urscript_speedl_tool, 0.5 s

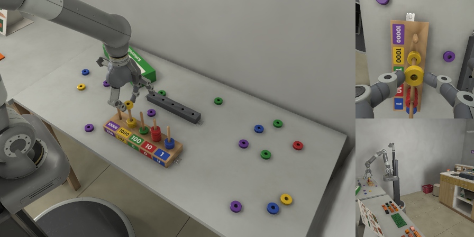R -189 722 755, 0 100 0, 57 0 82, 28, tips 0 -28 175, 30 94 176, 0 24 177, -30 95 176. Base. Camera 880, -1 73 68, 100 2 0

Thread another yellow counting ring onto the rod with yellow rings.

speedl(in_tool([0.000, -0.001, 0.117, 0.00, 0.00, 0.00]), a=5)
rq_move(232)
set_thumb([0.000, 0.000, 0.000])
set_index([0.000, 0.000, 0.000])
set_middle([0.000, 0.000, 0.000])
set_ring([0.000, 0.000, 0.000])
set_base([0.000, 0.000, 0.000])
